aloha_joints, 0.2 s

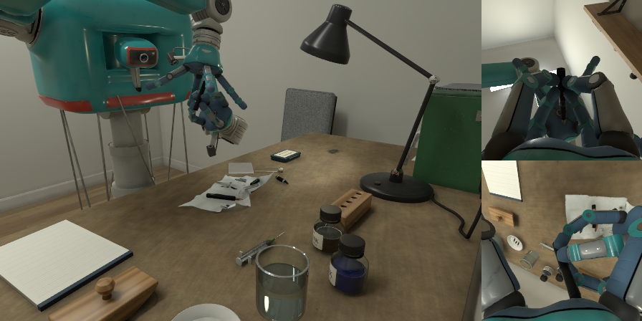R joints 101 24 -86 93 94 -96 27, 422 -58 224, 10 -33 -94, 52 82 -23, 126, tips 0 -105 99, 104 0 100, 0 104 100, -104 0 101. L joints 13 4 -30 93 -49 38 28, 420 -50 232, 30 -83 47, 75 -9 -65, 7, tips 0 10 120, 12 0 122, 0 -11 120, -11 0 120. Torso joints 441. Camera 930 -500 315, -63 72 -31, 75 66 -1
[0.223, 0.067, -0.516, 1.632, -0.851, 0.657, 0.483, 0.06, 0.000, 0.010, 0.120, 0.012, 0.000, 0.122, 0.000, -0.011, 0.120, -0.011, 0.000, 0.120, 1.759, 0.425, -1.509, 1.619, 1.637, -1.674, 0.476, 1.00, 0.000, -0.105, 0.099, 0.104, 0.000, 0.100, 0.000, 0.104, 0.100, -0.104, 0.000, 0.101, 0.441]

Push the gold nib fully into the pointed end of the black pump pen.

[0.226, 0.069, -0.518, 1.643, -0.855, 0.652, 0.486, 0.00, 0.000, -0.008, 0.108, -0.019, 0.000, 0.096, 0.000, 0.018, 0.097, 0.018, 0.000, 0.097, 1.753, 0.421, -1.517, 1.611, 1.636, -1.676, 0.474, 1.00, 0.000, -0.105, 0.099, 0.105, 0.000, 0.099, 0.000, 0.105, 0.099, -0.105, 0.000, 0.099, 0.441]
